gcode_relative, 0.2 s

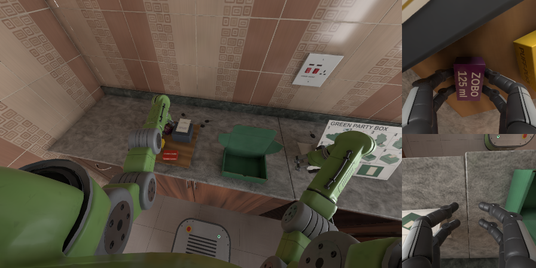R 473 -420 1024, 14 0 -99, 0 100 0, 35, tips 18 -26 147, 18 25 147, -18 26 146, -18 -25 146. L 648 378 917, 8 15 -99, -89 46 0, 46, tips 19 31 147, 18 -31 147, -18 -31 146, -18 31 147. Base. Head 12 52. Camera 108 15 1632, 60 12 -79, 20 -98 0

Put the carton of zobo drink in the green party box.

T1 G91 G1 X0.0 Y0.0 Z0.0 A0.0 B0.0 C0.0 S35.4
T2 G91 G1 X0.0 Y0.0 Z0.0 A0.0 B0.0 C0.0 S27.7
T2 M100 (thumb) 0.0 -12.6 -5.6
T2 M100 (index) 0.0 21.0 -8.7
T2 M100 (middle) 0.0 20.3 -7.6
T2 M100 (ring) 0.0 -20.1 -7.6
